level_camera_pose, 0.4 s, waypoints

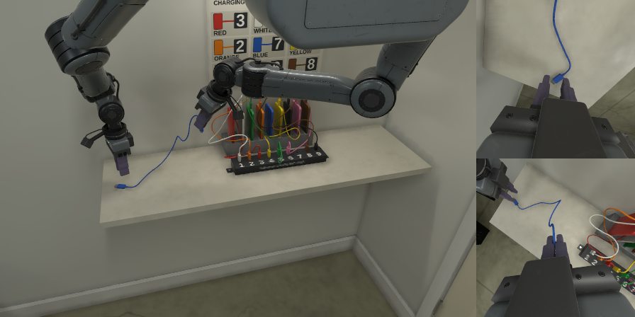R -107 522 967, -43 87 25, 50 0 87, 6. L -360 672 936, 0 100 0, 53 0 -85, 25. Base. Camera 1514, 1 56 83, 100 -1 0
R473631492457587525550500587006 L410668484500600500553500415025 B500500500

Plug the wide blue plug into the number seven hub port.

R473631492457587525550500587000 L405673481500600500510500400025
